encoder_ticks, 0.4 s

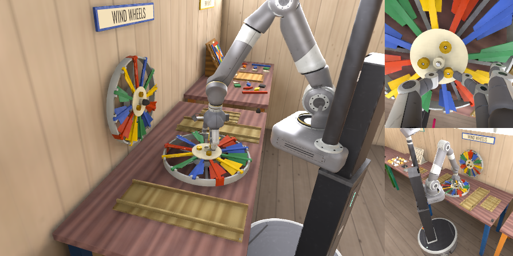R joints -21 25 13 129 -23 32 78, 406 214 882, 2 -2 -100, 77 -64 2, 20, tips 0 -24 175, 30 103 174, 0 19 178, -30 99 175. Torso joints 769. Base. Camera -291 1060 1520, 63 -63 -46, -70 -71 2
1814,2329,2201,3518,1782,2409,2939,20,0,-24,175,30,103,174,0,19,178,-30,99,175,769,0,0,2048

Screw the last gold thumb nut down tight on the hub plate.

1810,2329,2198,3515,1783,2408,2946,29,0,-29,175,30,104,173,0,24,178,-30,102,173,769,0,0,2048
